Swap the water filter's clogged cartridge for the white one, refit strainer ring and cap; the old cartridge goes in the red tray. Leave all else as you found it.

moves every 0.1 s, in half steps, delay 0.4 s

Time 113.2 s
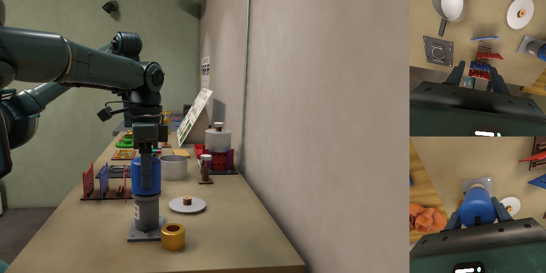C512 R469559407500600501494499600061e426495345 L447538464500600500509500400056e400495523

R496508499498612500500e494488509
R496508499498612500500e495492507
R498508498498608500500e490488512
R498506498498584500500e489484515
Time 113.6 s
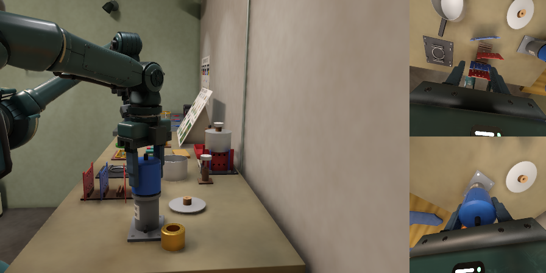C512 R469559407500600501568499574061e423490348 L447538464500600500509500400056e400495523

R498504498498556500500
R498502498498528500500
hold
hold
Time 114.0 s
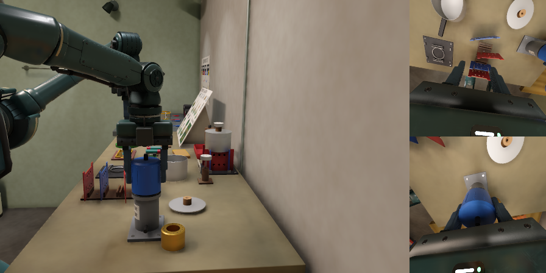C512 R468559407500600500600500504061e422487350 L447538464500600500509500400056e400495523

R498502498498500500512
hold
R500500500500500500500
R500500500
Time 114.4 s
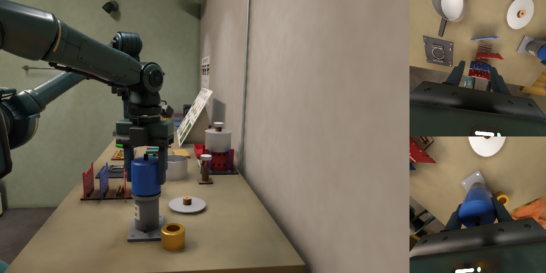C512 R468559407500600500598500479061e420486351 L447538464500600500509500400056e400495523

R500500500500498500500
R500500500500484500500
R500498500500466500500
R500498500500434500500
R500500500500404502500
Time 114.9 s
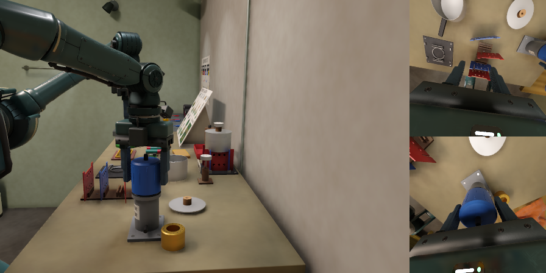C512 R468559407500600500598500479073e420486351 L447538464500600500509500400056e400495523

R500502500500390502500
R502502500500388500500
R500500500500386500500e512520487
R500500500500386500500
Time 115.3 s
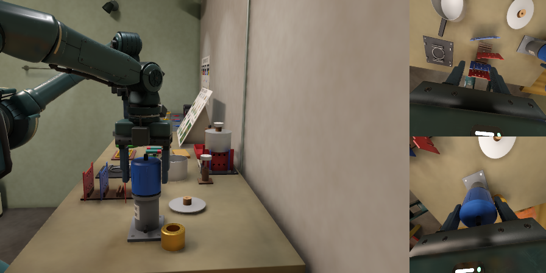C512 R468559407500600500600500504073e421487350 L447538464500600500509500400056e400495523

R500500502500386500500
R500500500500388500500
R500500500500388500500
R500500500500386500500e509520492
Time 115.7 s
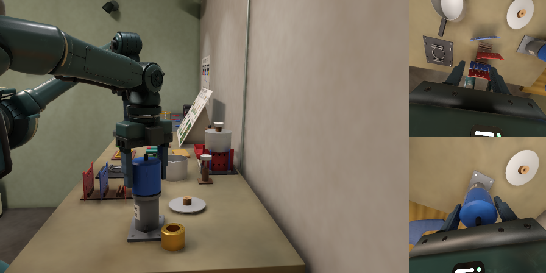C512 R468559407500600500566500575073e425493346 L447538464500600500509500400056e400495523

R500500500500386502500
R500500500500388500500
R500500500500388500500
R500500500500386500500e507516496
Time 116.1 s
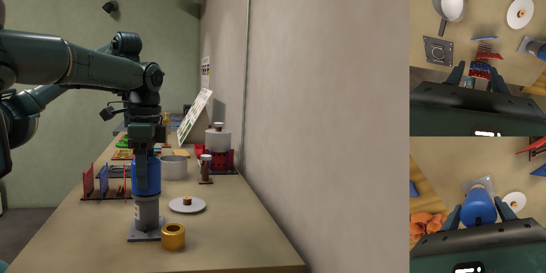C512 R468559407500600500491500600073e427498344 L447538464500600500509500400056e400495523

R500500502500386502500
R500500502500388500500
R500500500500388500500
R500500500500386500500e505514497
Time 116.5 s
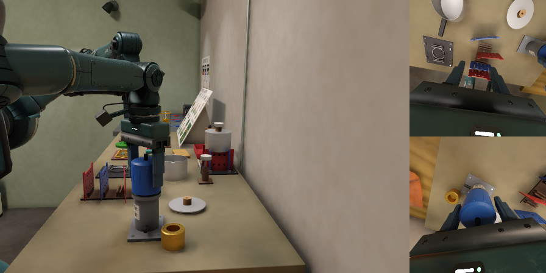C512 R468559407500600500428500570073e429502342 L447538464500600500509500400056e400495523

R500500500500386500500
R500500500498388500500
R500500500498388500500
R500500500500386502500
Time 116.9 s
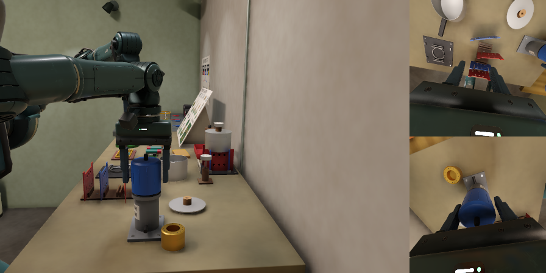C512 R468559407500600500401500485073e431506342 L447538464500600500509500400056e400495523

R500500500500386502500e504512499
R500500500500388500500
R500500502500388500500
R500500500498390500500
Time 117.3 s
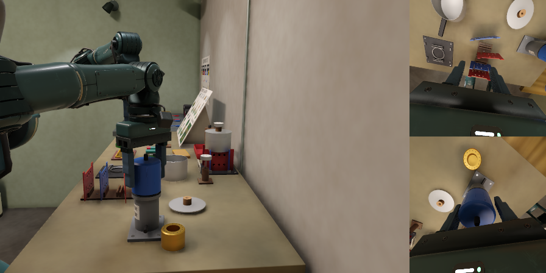C512 R468559407500600500443500418073e432510341 L447538464500600500509500400056e400495523

R500500500500410500500
R500500500500434500500e500500500
R500500500500464500500
hold
